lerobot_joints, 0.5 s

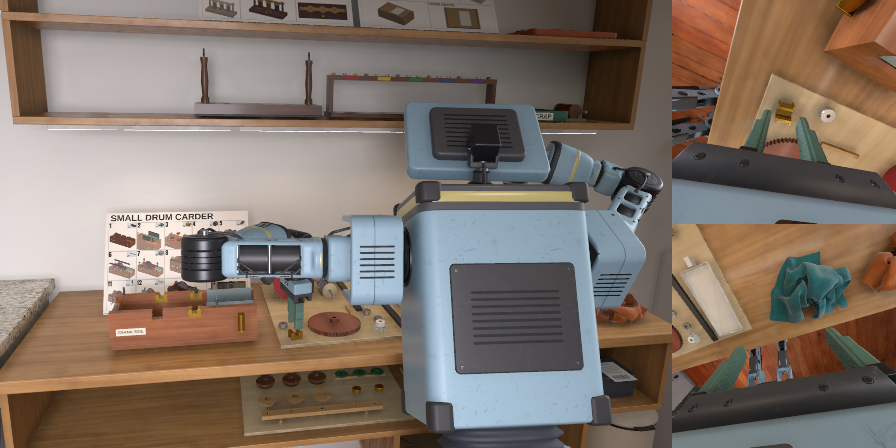R joints 138 49 -85 119 -64 102 -106, 381 -204 280, 0 0 -100, 0 -100 0, 110. L joints 102 92 -88 137 84 -83 -27, 307 388 57, 0 0 -100, 95 30 0, 36. Torso joints 432. Base. Camera -1065 449 654, 96 -11 -24, -11 -99 2
{"right_j1.pos": 138.5, "right_j2.pos": 48.9, "right_j3.pos": -84.6, "right_j4.pos": 119.4, "right_j5.pos": -63.6, "right_j6.pos": 102.3, "right_j7.pos": -105.8, "right_grip.pos": 100, "left_j1.pos": 102.4, "left_j2.pos": 92.2, "left_j3.pos": -87.9, "left_j4.pos": 137.4, "left_j5.pos": 83.6, "left_j6.pos": -83.4, "left_j7.pos": -26.7, "left_grip.pos": 33, "t1.pos": 432.3, "forward.pos": 0.0, "left.pos": 0.0, "turn_left.pos": 0.0}

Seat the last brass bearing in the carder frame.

{"right_j1.pos": 138.5, "right_j2.pos": 48.9, "right_j3.pos": -84.6, "right_j4.pos": 119.4, "right_j5.pos": -63.5, "right_j6.pos": 102.3, "right_j7.pos": -105.8, "right_grip.pos": 100, "left_j1.pos": 98.8, "left_j2.pos": 91.2, "left_j3.pos": -90.4, "left_j4.pos": 136.4, "left_j5.pos": 79.1, "left_j6.pos": -79.3, "left_j7.pos": -26.1, "left_grip.pos": 33, "t1.pos": 432.3, "forward.pos": -0.2, "left.pos": 0.2, "turn_left.pos": 0.0}
